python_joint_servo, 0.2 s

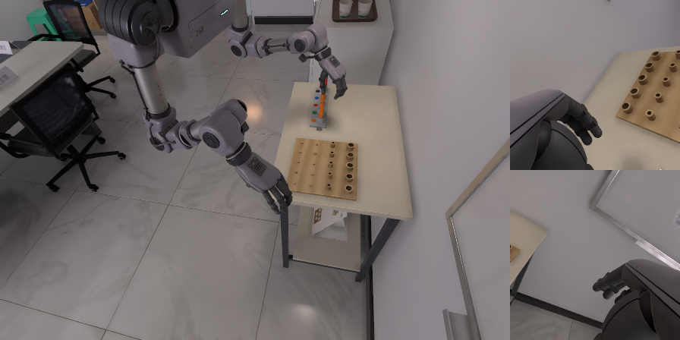R joints -11 4 136 2 -88 3, 380 -280 242, 0 0 -100, 100 0 0, 96, tips 15 -12 123, 26 105 124, 5 106 125, -16 106 122, -40 102 103. L joints -20 16 130 18 -72 -4, 363 290 176, 0 0 -100, -97 25 0, 46, tips 15 -16 125, 23 -77 125, 5 -78 126, -11 -40 66, -27 -37 59. Torso joints 553. Base. Camera 606 -638 849, -37 52 -77, 87 48 -10
right.servo_j([-0.193, 0.064, 2.380, 0.039, -1.541, 0.045])
right.gripper.move(0.096)
right.move_thumb(0.015, -0.012, 0.123)
right.move_index(0.026, 0.105, 0.124)
right.move_middle(0.005, 0.106, 0.125)
right.move_ring(-0.016, 0.106, 0.122)
right.move_little(-0.040, 0.102, 0.103)
left.servo_j([-0.351, 0.276, 2.266, 0.317, -1.249, -0.066])
left.gripper.move(0.046)
left.move_thumb(0.015, -0.016, 0.125)
left.move_index(0.023, -0.077, 0.125)
left.move_middle(0.005, -0.078, 0.126)
left.move_ring(-0.011, -0.040, 0.066)
left.move_little(-0.027, -0.037, 0.059)
torso.move(0.553)
base.move(0.000, 0.000, 0.000)

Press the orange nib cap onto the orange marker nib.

left.servo_j([-0.352, 0.272, 2.259, 0.315, -1.240, -0.072])
left.move_ring(-0.012, -0.040, 0.065)
